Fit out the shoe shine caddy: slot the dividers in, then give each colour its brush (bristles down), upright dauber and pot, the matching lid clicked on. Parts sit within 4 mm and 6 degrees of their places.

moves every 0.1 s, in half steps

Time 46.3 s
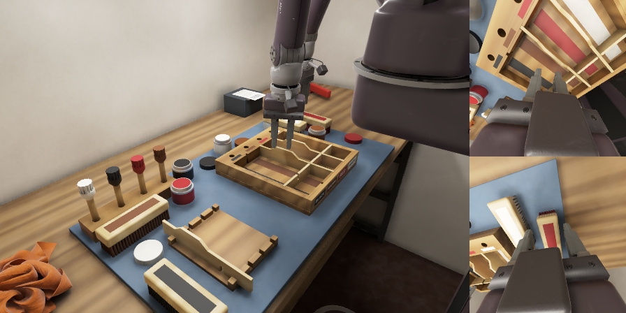C530 R554599505500600500569500572062e572481473 L528595424500600500599500484026e533471405

L439498417500468500500
L438500413500466500500
L438498413500466500500
L438498413500466500500
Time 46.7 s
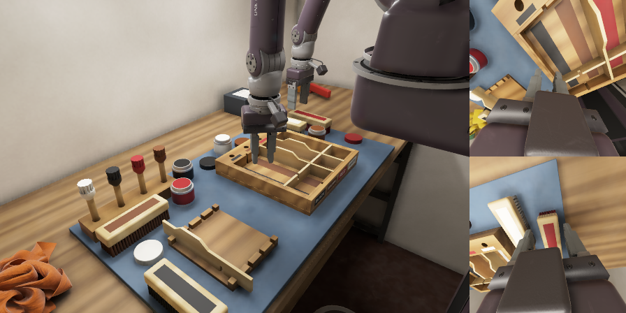C530 R554599505500600500569500572062e572481473 L514595406500600500599500511026e520469397

L439500415500466500500
L441500416500464500500
L440498418500464500500
L440498418498464499500
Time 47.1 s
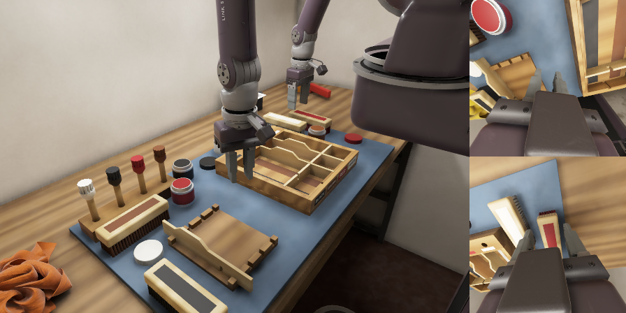C530 R554599505500600500569500572062e572481473 L500595388500600500593499537026e505468386

L441498416498464499500
L439498415499464502500
L439500417499464502500
L440500420499464502500
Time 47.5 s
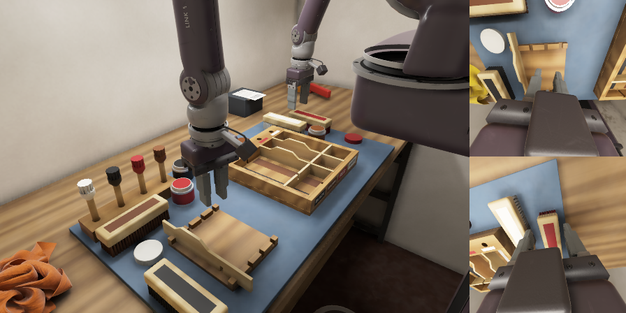C530 R554599504500600500569500572062e572481473 L487595370501600500579499562026e492468369

L446502426499466502500
L454506435500472500500
L469510454500480500500
L483512475500488500500
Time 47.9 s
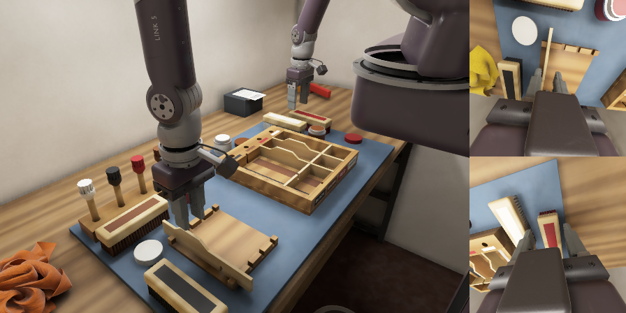C530 R553599504500600500569500572062e572481473 L478597358501600500565500576026e485470356

L492508491
L499502497
hold
hold
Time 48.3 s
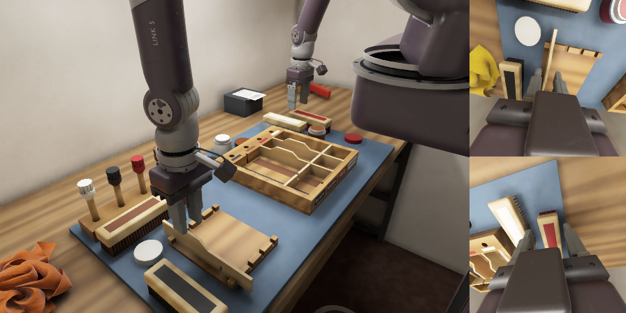C530 R553599504500600500569500572062e572481473 L477598357501600500565500576026e484471354

hold
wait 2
L503508499
L503518499
L503532499
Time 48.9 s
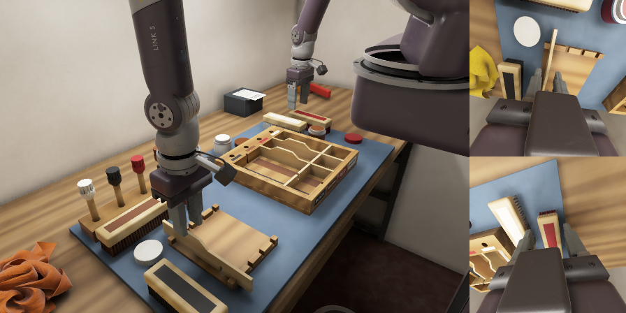C530 R554599504500600500569500572062e572481473 L477600357501600500565500576026e483473355

L503542499
L503536499
L501524498
hold
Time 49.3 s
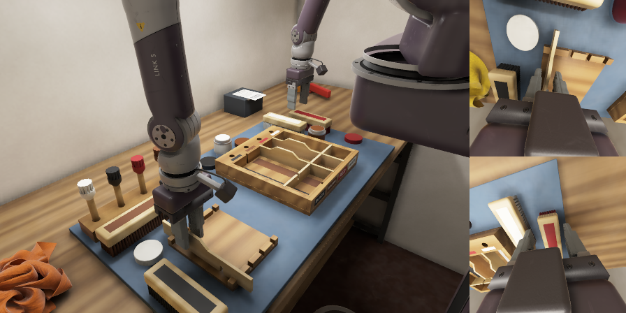C530 R553599504500600500569500572062e572481473 L477608357501600500565500576026e481481355

L503500499
hold
hold
L500498500499500502474
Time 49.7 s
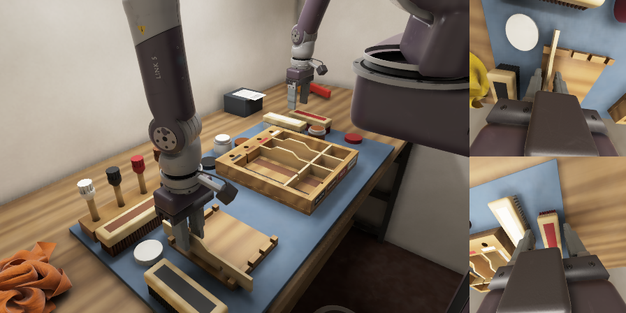C530 R554599504500600500569500572062e572481473 L477608357501600500565500576026e481481355

hold
L503500499500500500500
hold
L503496499
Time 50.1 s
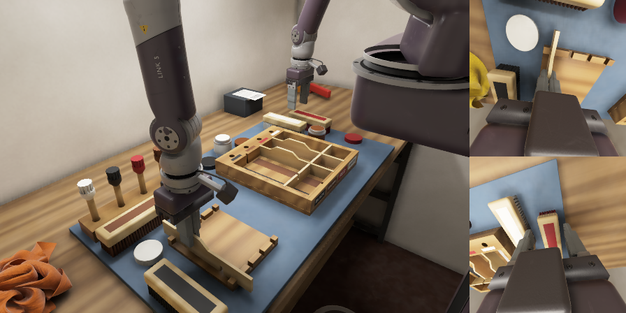C530 R554599504500600500569500572062e572481473 L477608357500600500565500576005e481481355

L501484498
L500468500
L503450503500502500500
L506436513500506500500
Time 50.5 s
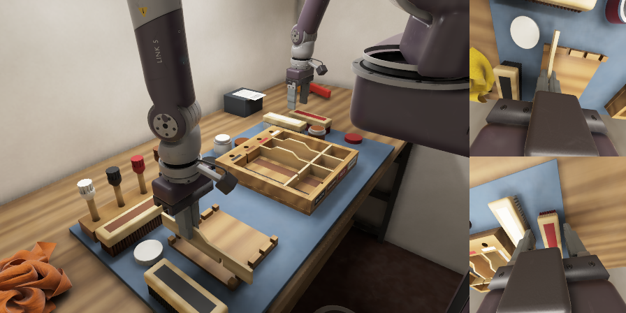C530 R553599504500600500569500572062e572481473 L477601358500600500565500576005e483474355

L516436541500518500500
L528444570501528498500
L533462586501534498500
L533478593500536500500
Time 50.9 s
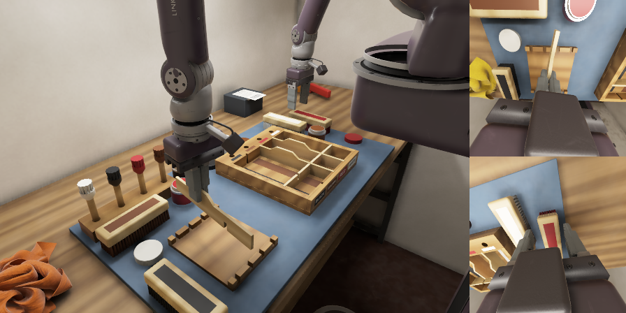C530 R554599504500600500569500572062e572481473 L482591368500600500576500565005e491463366

L534488595500534500500
L539494595500528500500
L550498594500512500500
L559500591500494500500
